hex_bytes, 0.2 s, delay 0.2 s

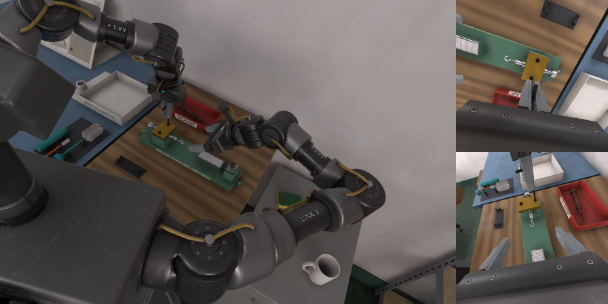R 17 663 595, -67 64 36, 48 0 88, 93. L -102 651 680, -1 100 -1, -92 0 40, 5. Base. Camera 790, 12 76 63, 99 -16 0

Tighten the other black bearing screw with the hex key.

80080080080080080027E7FE8248018027FFD8FFF9800800800
